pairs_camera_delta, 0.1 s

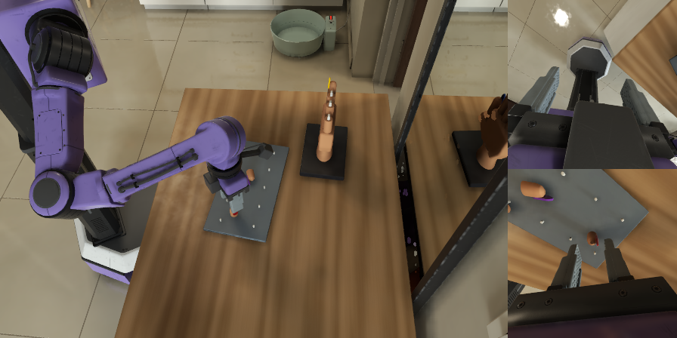R -50 68 950, 6 59 81, 52 67 -53, 36. L -186 -582 1066, 6 59 81, 40 73 -56, 94. Base. Camera 1716, -6 -59 -81

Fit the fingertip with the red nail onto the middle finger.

R: position x=+0 y=+2 z=+4 | L: position x=+0 y=+0 z=+0 | base forward=+0 left=+0 turn_left=+0.0
